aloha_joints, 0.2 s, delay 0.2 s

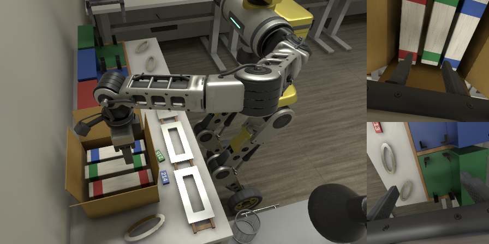R joints 122 45 -119 76 112 -91 -64, 513 -313 217, 0 0 -100, 100 -1 0, 110. L joints 113 43 -117 74 109 -84 25, 532 303 153, 0 0 -100, -2 -100 0, 52. Torso joints 372. Base. Camera 505 737 711, -19 -65 -74, -96 28 0
[1.964, 0.749, -2.047, 1.289, 1.900, -1.465, 0.433, 0.47, 2.124, 0.786, -2.069, 1.325, 1.961, -1.582, -1.112, 1.00, 0.372, 0.000, 0.000, 0.000]

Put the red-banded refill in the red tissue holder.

[1.942, 0.810, -2.088, 1.233, 1.897, -1.433, 0.320, 0.47, 2.125, 0.785, -2.069, 1.324, 1.961, -1.583, -1.112, 1.00, 0.371, 0.000, 0.000, 0.000]
